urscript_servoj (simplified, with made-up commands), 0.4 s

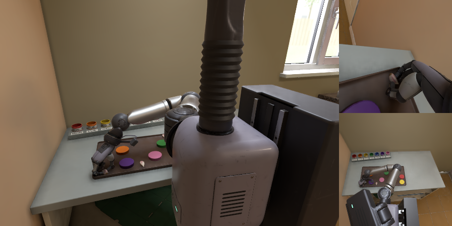R joints 92 117 76 129 -81 -47 -30, 326 -319 2, 0 0 -100, 82 58 0, 6, tips 15 25 91, 15 52 92, 5 36 62, -8 34 55. Torso joints 729. Base. Camera 193 301 461, -17 -92 -35, -98 18 0
servoj([1.6004, 2.0399, 1.3197, 2.2550, -1.4145, -0.8261, -0.5285])
rq_move(235)
set_thumb([0.015, 0.025, 0.091])
set_index([0.015, 0.052, 0.092])
set_middle([0.005, 0.036, 0.062])
set_ring([-0.008, 0.034, 0.055])
set_torso([0.729])
set_base([0.000, 0.000, 0.0000])

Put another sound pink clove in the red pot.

servoj([1.6145, 2.0499, 1.3654, 2.2643, -1.3923, -0.8762, -0.5163])
rq_move(246)
set_thumb([0.015, 0.028, 0.089])
set_index([0.015, 0.048, 0.090])
set_middle([0.005, 0.036, 0.059])
set_ring([-0.008, 0.034, 0.052])
